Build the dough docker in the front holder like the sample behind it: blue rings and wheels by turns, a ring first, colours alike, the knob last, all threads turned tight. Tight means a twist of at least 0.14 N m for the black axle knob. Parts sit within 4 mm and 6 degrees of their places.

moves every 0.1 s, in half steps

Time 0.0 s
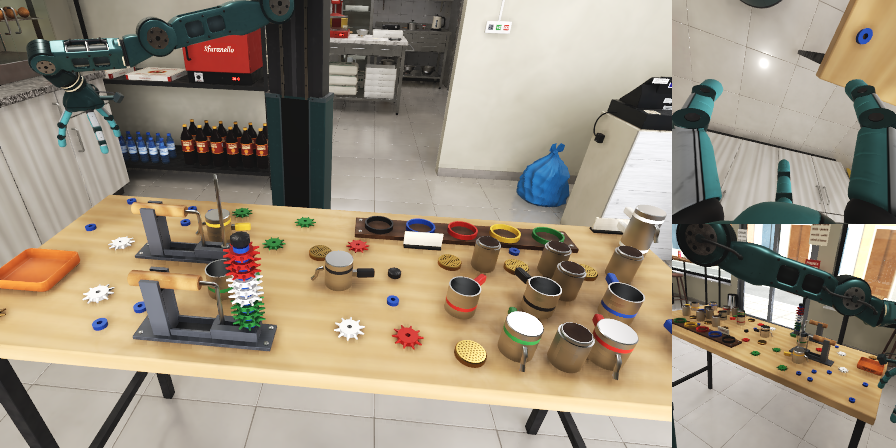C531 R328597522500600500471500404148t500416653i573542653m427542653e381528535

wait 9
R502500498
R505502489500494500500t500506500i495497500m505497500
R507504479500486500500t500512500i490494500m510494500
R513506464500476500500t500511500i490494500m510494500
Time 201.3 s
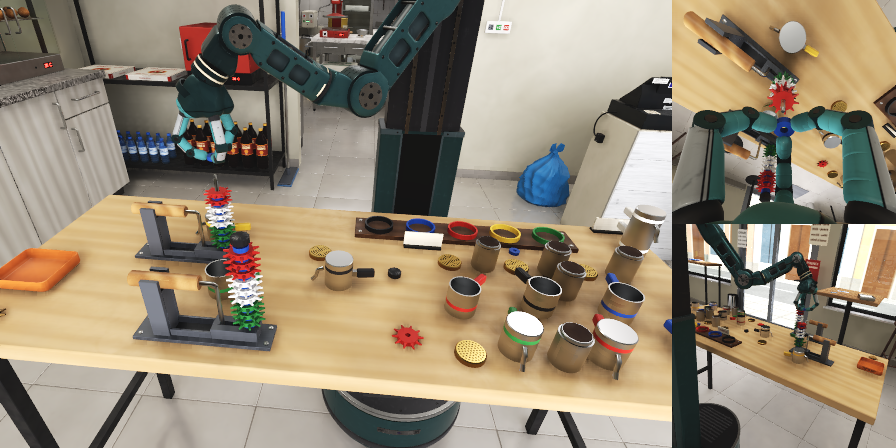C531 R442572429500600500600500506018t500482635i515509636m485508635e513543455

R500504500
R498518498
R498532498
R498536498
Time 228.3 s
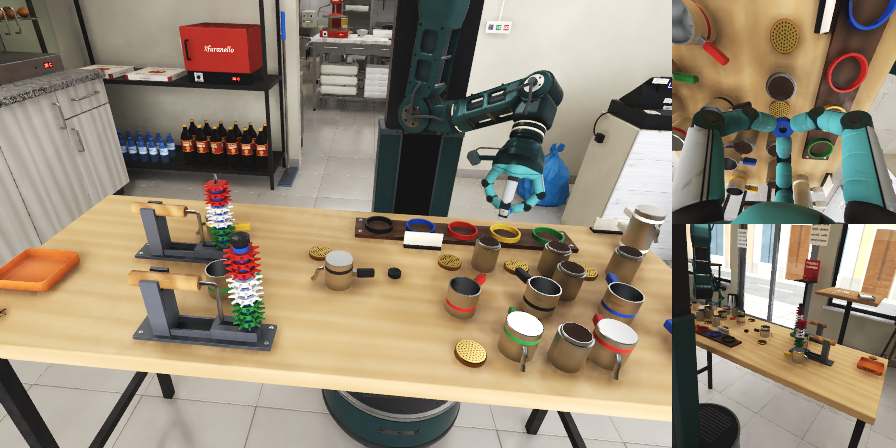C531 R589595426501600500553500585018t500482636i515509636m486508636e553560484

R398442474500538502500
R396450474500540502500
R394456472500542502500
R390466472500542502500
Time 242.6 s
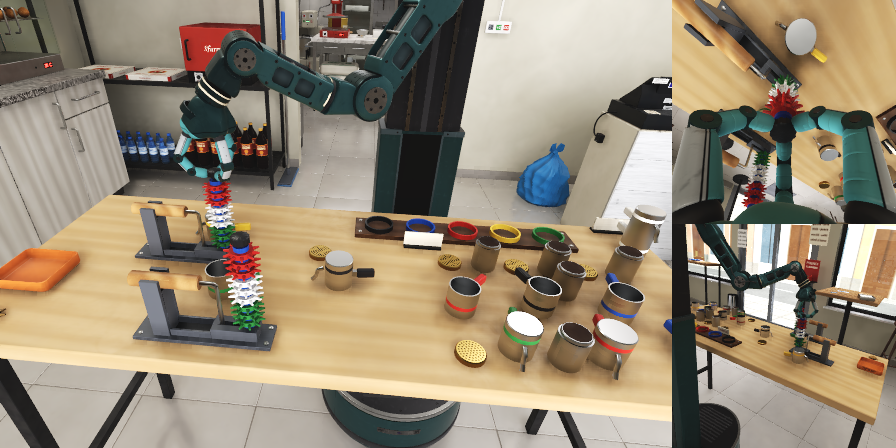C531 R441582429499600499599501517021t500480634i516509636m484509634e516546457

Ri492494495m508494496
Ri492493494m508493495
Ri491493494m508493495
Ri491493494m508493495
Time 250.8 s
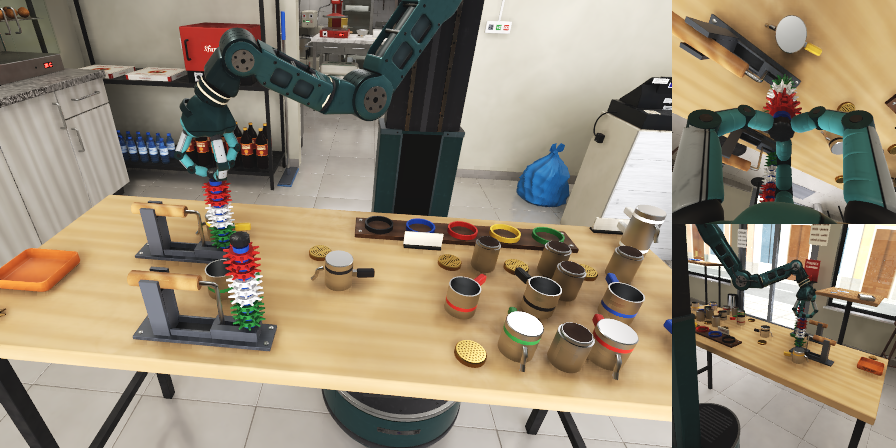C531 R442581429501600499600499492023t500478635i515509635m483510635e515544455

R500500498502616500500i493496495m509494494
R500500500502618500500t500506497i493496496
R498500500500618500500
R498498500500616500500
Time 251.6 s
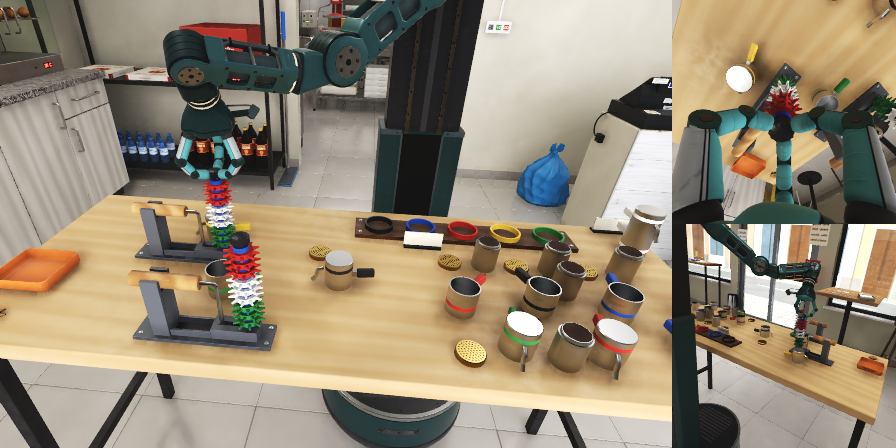C531 R442581429500600501505501400022t500479635i515509635m483510635e500526443

hold
hold
R498498500500498500500t500505497i495497497m506496496
R498498498498494500500t500501499i498499499m502499499
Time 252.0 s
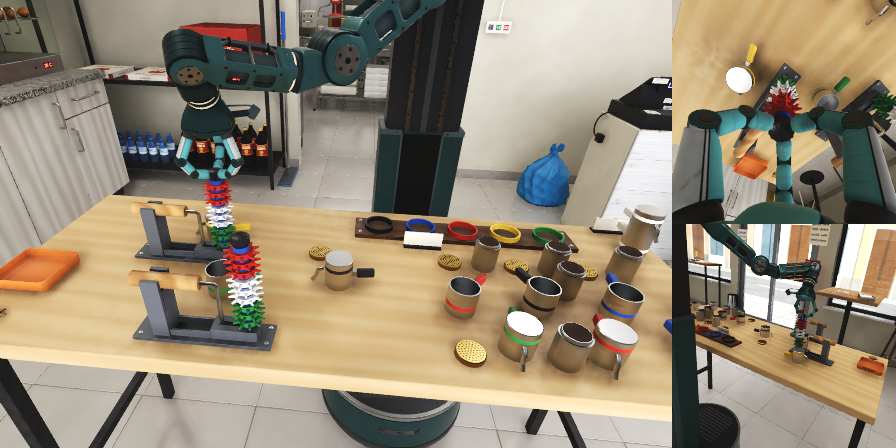C531 R442581429500600500504500400022t500479635i515509635m483510635e500526443

R498498498498488500500t500499500i501500500m499500500
R500500500500478500500t500499500i501501500m499501500
R500500500500442500500t500499500
R500502500500406500500
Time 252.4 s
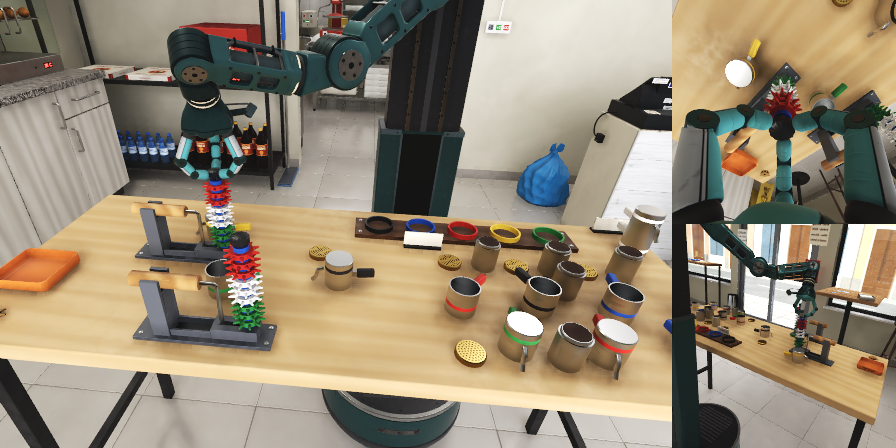C531 R441581428500600499524499403026t500477636i517510636m482511636e503529444

R500500500500388500500
R502500500500384500500
R500500502500384500500i499499499
R500502502500382500500
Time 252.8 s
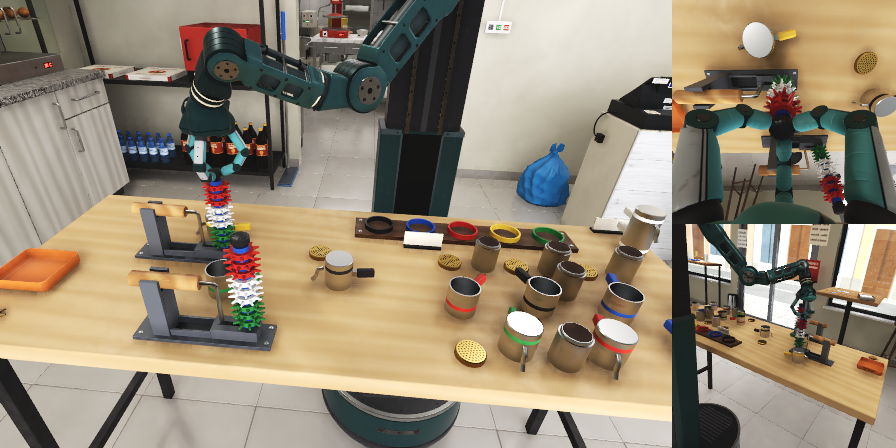C531 R442581428501600500587499450027t500476636i517510635m482511636e512541450

R498500502500382502500
R500500502500390502500t500501500i498499499
R498500502500428502500
hold
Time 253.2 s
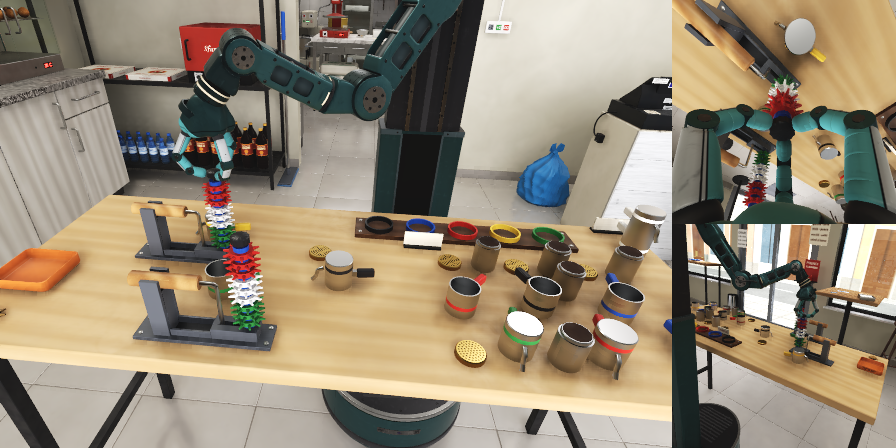C531 R441581429500600500598500519026t500477636i517510635m481511636e516545457

R500500500
hold
Rt500503501i501501501m499500501
R500502502500502498500t500505501
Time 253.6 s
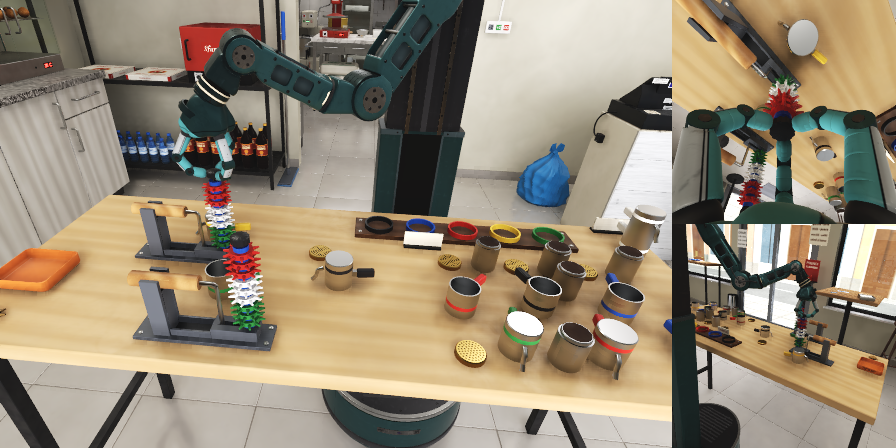C531 R441581428500600500598500521026t500477636i517510635m481511636e516545457

R502502502498504498500t500500501
R502502500498512498500t500502498i496498498m504497497
R502502500500524500500t500504497i491495495m509495495
R502502500502558500500t500507495i489494493m511494493
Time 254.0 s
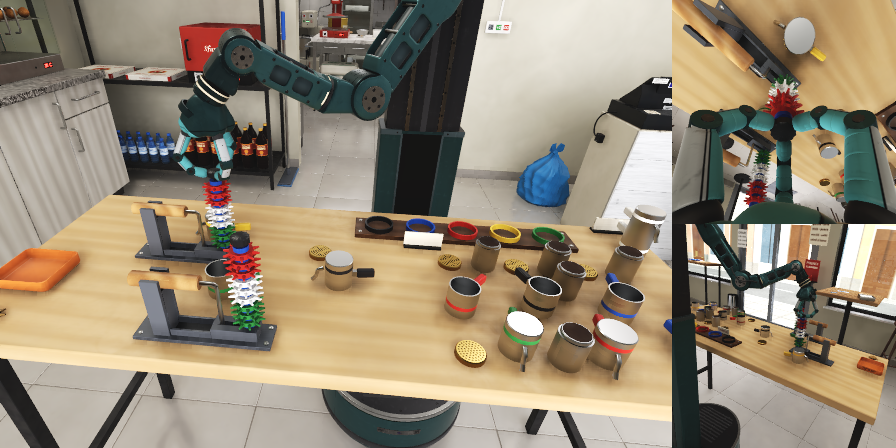C531 R441581429501600499599499513023t500479636i516509635m482510635e516545457

R502502498500594500500i491495494m509495495
R500500498500614500500
R500500498500618500500t500506497i491495495
R500500498502618500500
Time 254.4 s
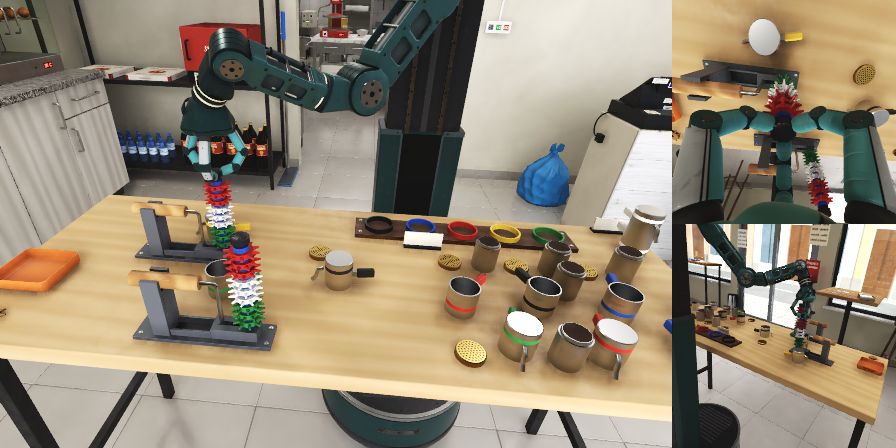C531 R442581429501600499583499444022t500480635i516509635m483510635e512540450

R498500500502618500500
R498500500500616500500
R500500500500608500500
R500498500500572500500
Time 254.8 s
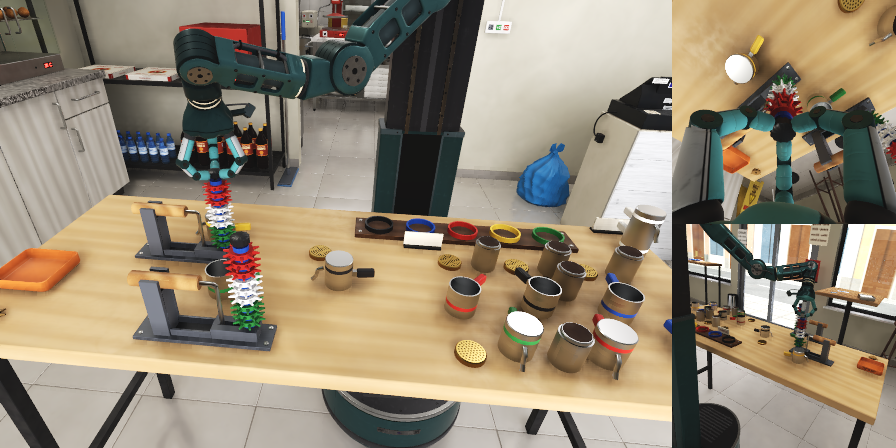C531 R442581429500600499517499401022t500480635i516509635m483510635e502528444

R500498502502530500500
hold
hold
R500500498498498500500t500504498i493496496m506497497
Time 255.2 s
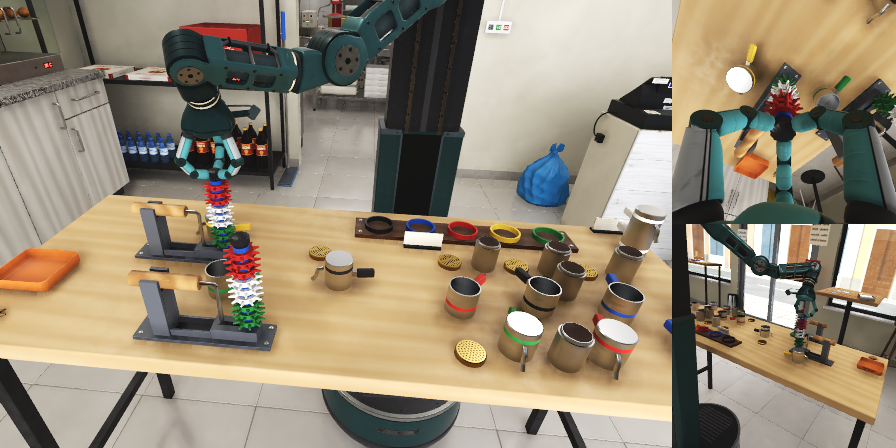C531 R442581429499600500503500400022t500480635i516509635m483510636e500526443

R500500496498494500500t500501499i497499499m502499499
R500500498500488500500t500499500i501500500m499500500
R500500500500476500500t500499500
R500500498500440500500t500499500i501501500m499501500
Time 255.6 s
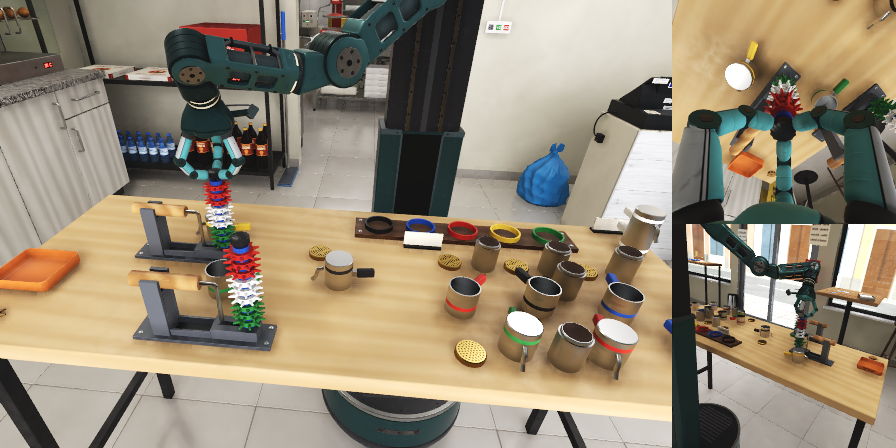C531 R441581429500600499512499401025t500478636i517510636m482511636e501527443

R500500498500406500500
R500500500500386500500
R502500502500384500500i500500499
R502500502500384500500
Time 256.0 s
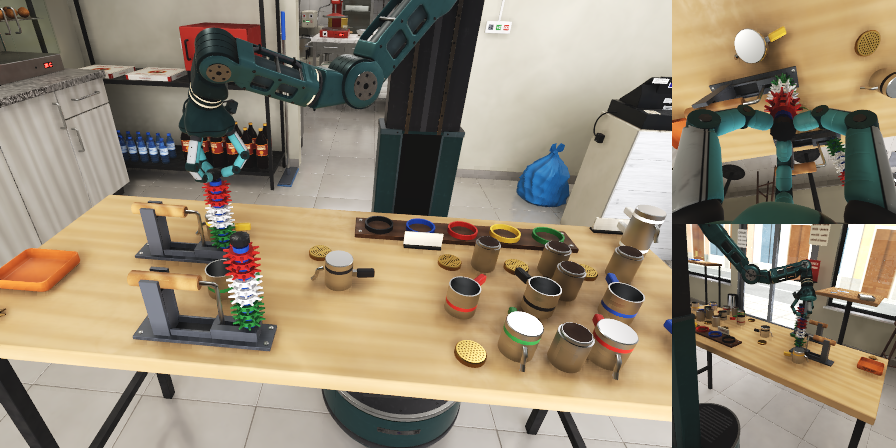C531 R441581428501600499575499434027t500477636i518510636m481511636e510538448

R502500502500382500500i499500499
R500500502500382500500
R500500502500390502500
R500500502500430502500t500500499
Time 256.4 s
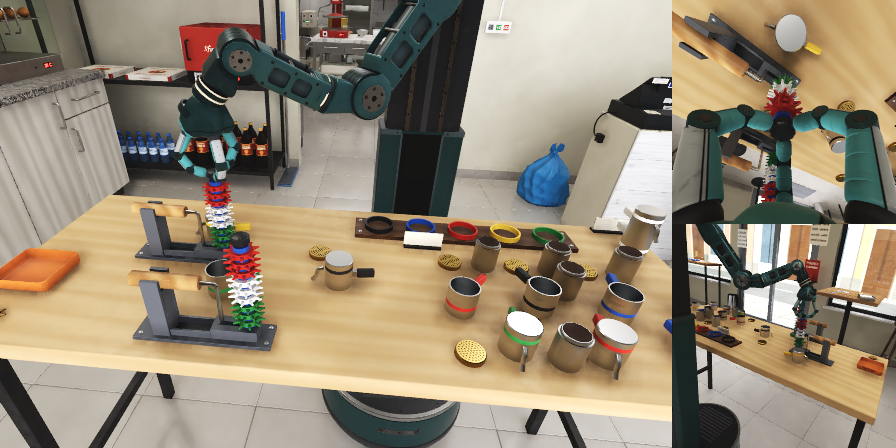C531 R441581428501600500600499509027t500477636i517510635m481511636e515545456

R500500500500472502500
hold
hold
hold
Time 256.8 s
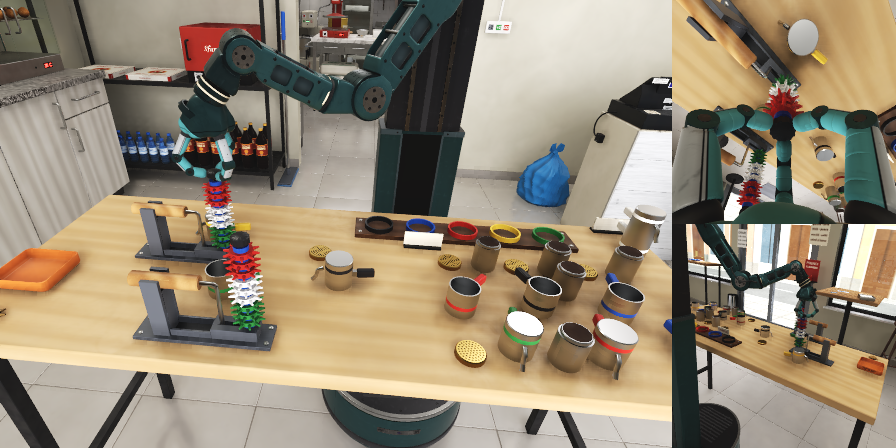C531 R441581428500600500598500521027t500477635i517510635m481511636e516545457

hold
R502502502t500504502i502501502m504498501
R502502504500504498500
R502502502500512498500t500499501m504498500
R500502500500526500500t500500499i497498499m502499498
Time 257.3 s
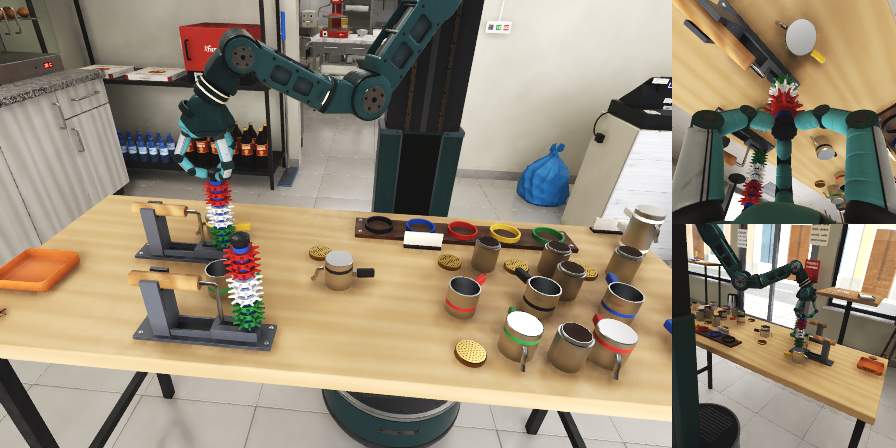C531 R441581429501600500598499518025t500479637i519511637m483510637e516545457

R502502500500558500500t500504496i493496496m505497495
R500500500500592500500t500508495i490494493m508496493
R500498498500612500500i491495494
R500498498500618500500t500508496m508495495
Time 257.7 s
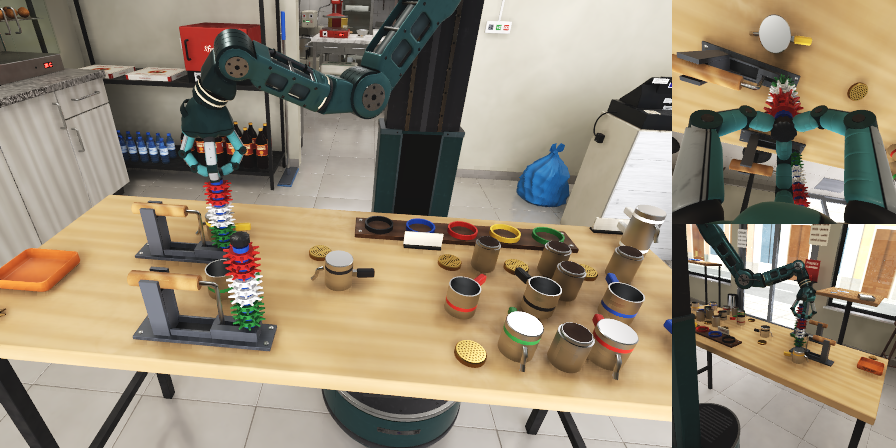C531 R442582429501600499593499463022t500480635i517510635m485509635e514542452

R500496498500618500500i491494495
R500496500502618500500
R500496500502616500500i491494495
R500496500502610500500
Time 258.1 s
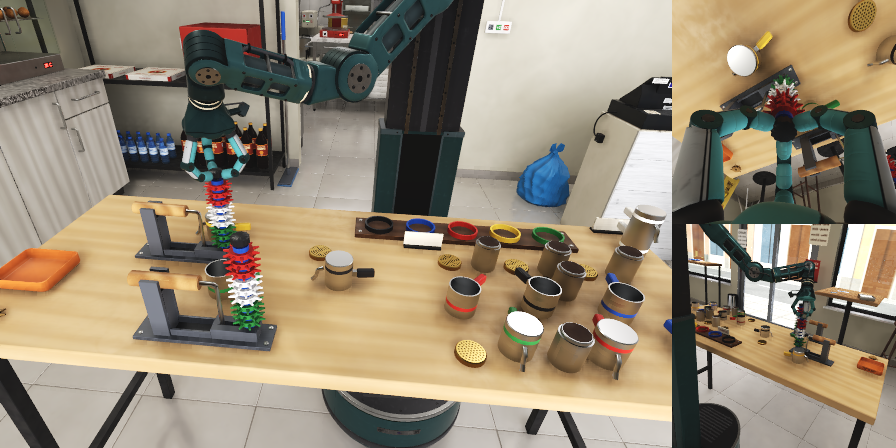C531 R442582429500600499535499406022t500480635i517510636m485509635e505532445

R500496500502572500500
hold
Rt500506497i493495496m506496497
R502496500498500502500i494496497m504497498
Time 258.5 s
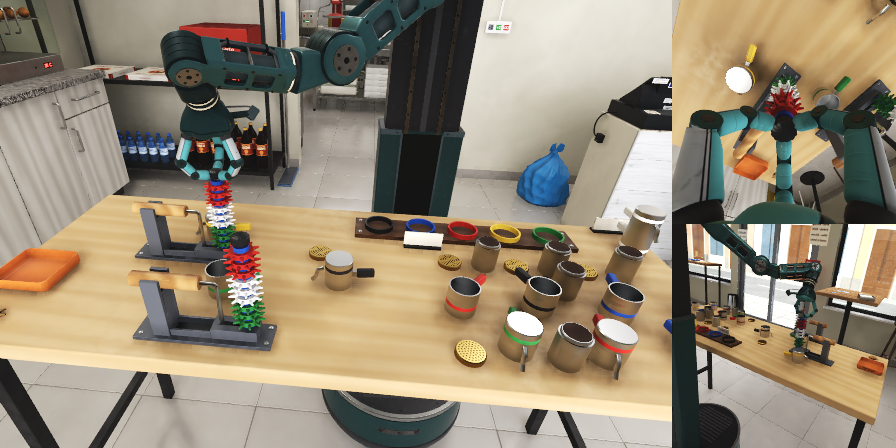C531 R441582429500600500504500400022t500480636i517510636m485509635e500525443

Rt500505497i494496496m504497497
Ri494495496m505496497
Ri494496496m504496497
Rt500503498i497498498m502498498
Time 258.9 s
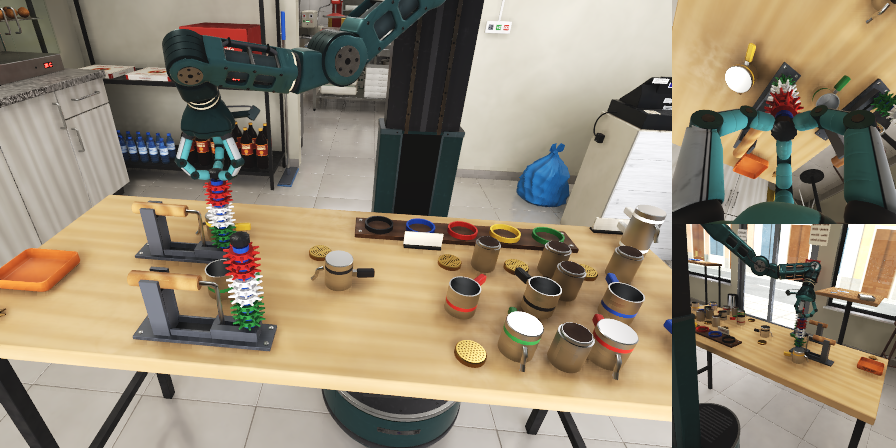C531 R441582429500600499504499400022t500480636i517510636m484509636e500526443

R502496500502496498500t500499500i500500501m500500501
R502496500502490498500i501500500m499500500
R502496500500484500500t500498500i501501500m499501500
R502500498500458500500i502501499m499501499
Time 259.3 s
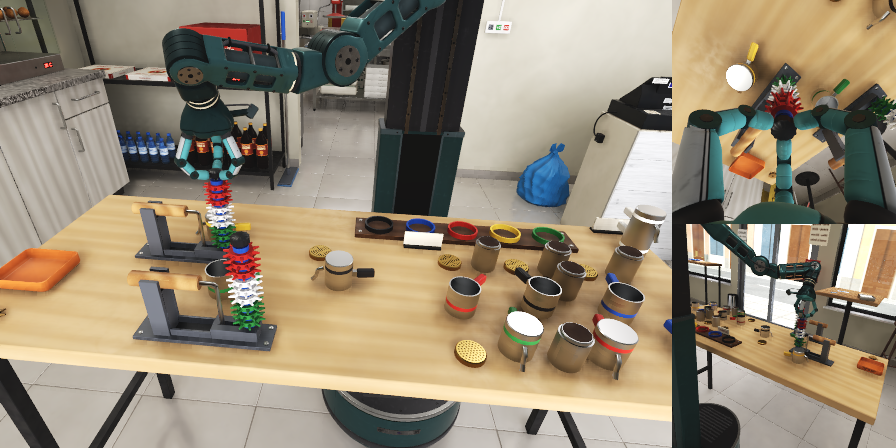C531 R441581429500600500510500400026t500478636i519511637m483510637e501526443

R502500498500420500500
R502500500500392500500
R502500502500384502500
R502500502500382502500
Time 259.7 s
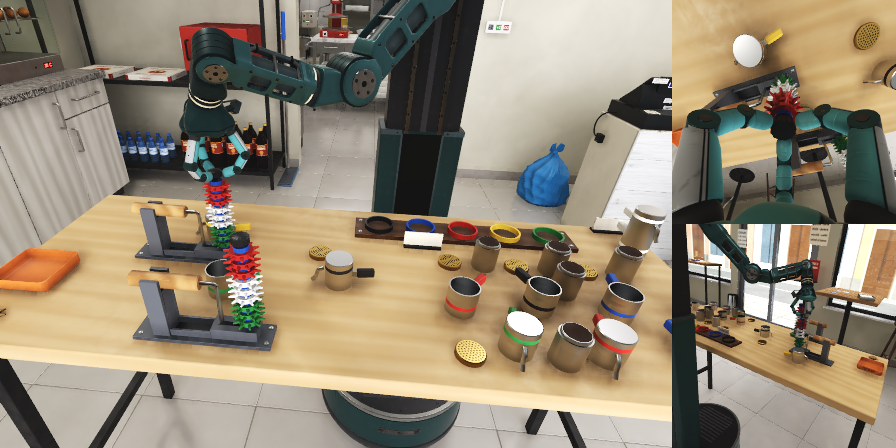C531 R441581428500600500569500428028t500477636i520512636m482510636e510537448

R502500502500382500500
R500500502500384500500
R500500502500384500500
R500500502500412502500
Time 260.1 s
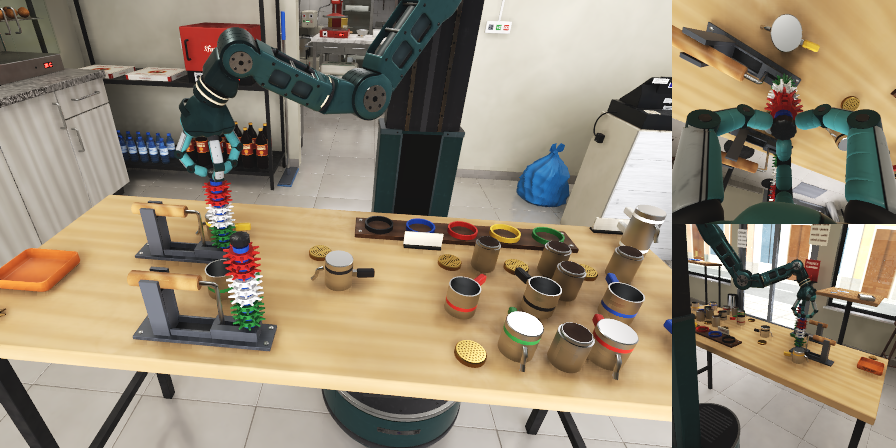C531 R442581429500600500600500502028t500477636i520512636m482510636e515545455

R500500500500456502500m499501500
hold
hold
hold
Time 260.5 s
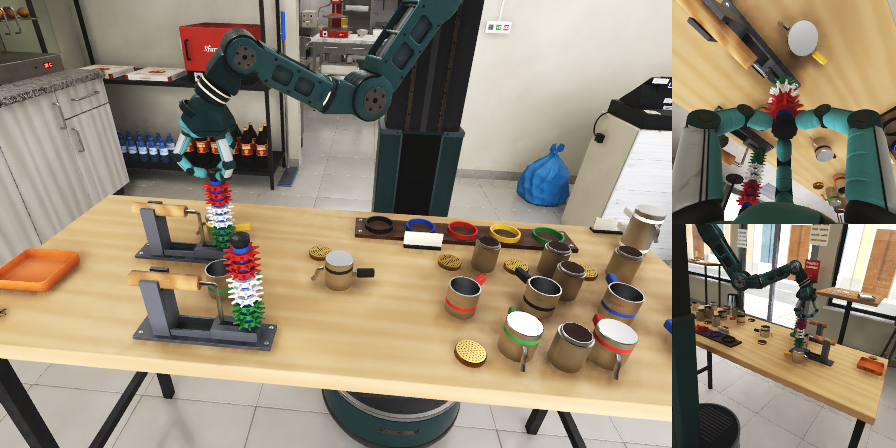C531 R441581429499600500598501522029t500477636i520512636m481511636e516546457

hold
hold
R502500502
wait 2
R500502500t500501500
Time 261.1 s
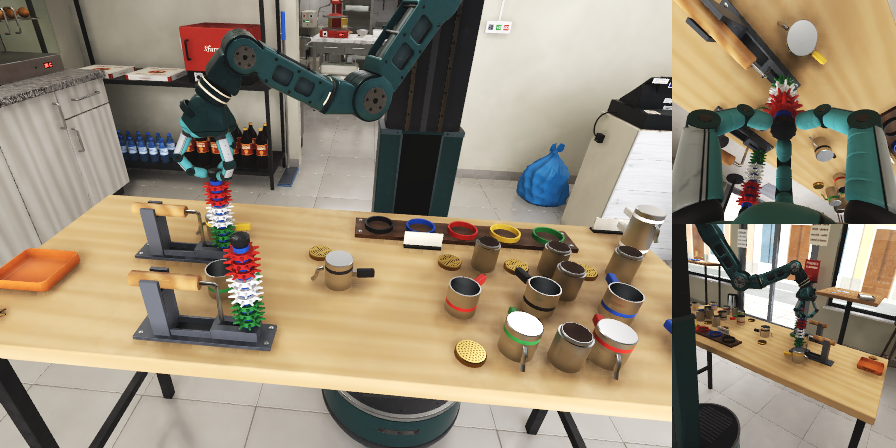C531 R442581429500600500598500521029t500477636i520512636m481511636e516546457

R500502500500502498500t500505500i496498500m504498500
R498502500500504498500
R498500498500512500500t500499500i496498500m504498500
R500500498500524500500t500500499i498499498m501499499
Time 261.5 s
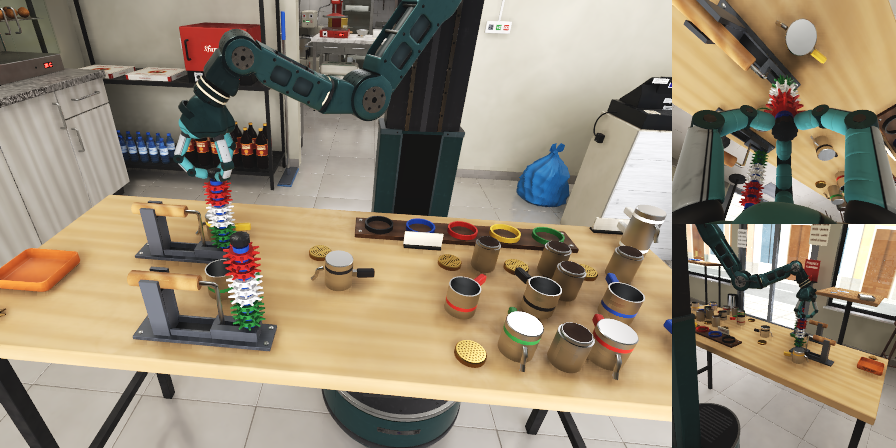C531 R441581429500600500598500518024t500479637i519511637m483510637e516545457

R502500498500558500500t500503498i494497496m505497497
R500500500500592500500t500508496i491495494m508495494
R498500500500612500500t500507497i493496496m507496496
R498500498500618500500t500507496i493495495m507496495
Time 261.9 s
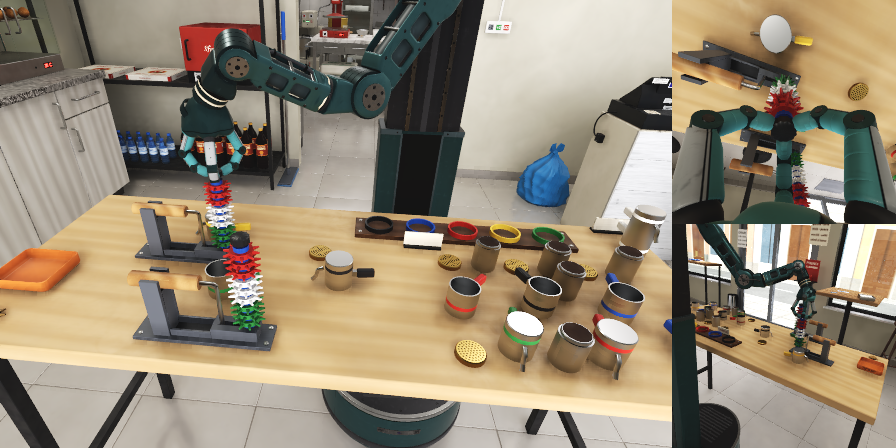C531 R441582429501600499593499463022t500480636i517510636m484509636e514542452

R500498498500618500500i492495494m508495494
R500498500502618500500t500507496i491494494
R500498500502616500500
R500496500502608500500m508495495
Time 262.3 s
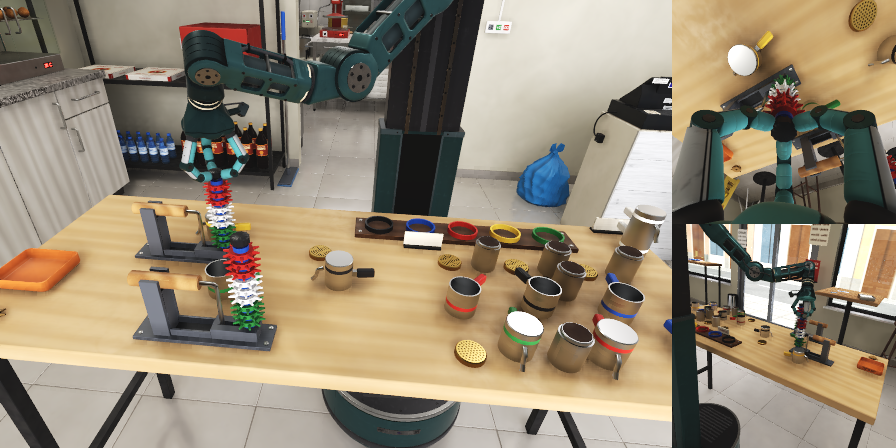C531 R441582429500600500535500406022t500480636i517510636m484509635e505531445

R500496500500572500500
R502496500500530500500
R502498500t500506497i493495496m507496496
Rt500504497i495496497m505496497
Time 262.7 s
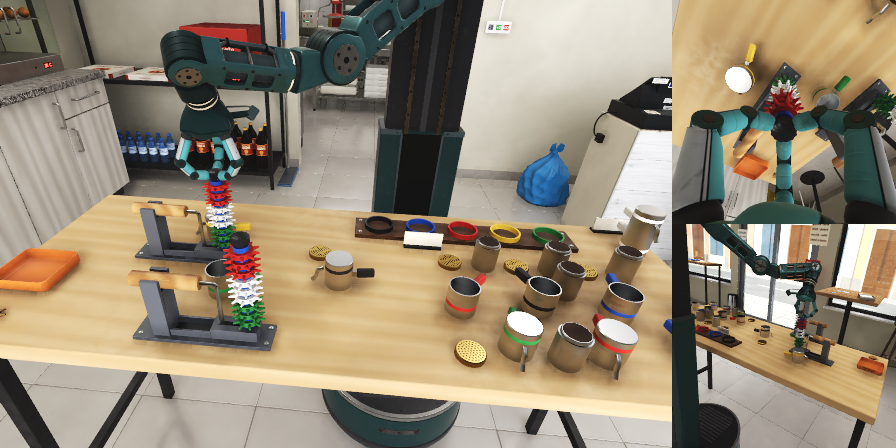C531 R441582429500600500504500400022t500480636i517510636m484509635e500525443

Ri495496497m505496497
Ri494496496
Rt500505497i494496496m505496496
hold
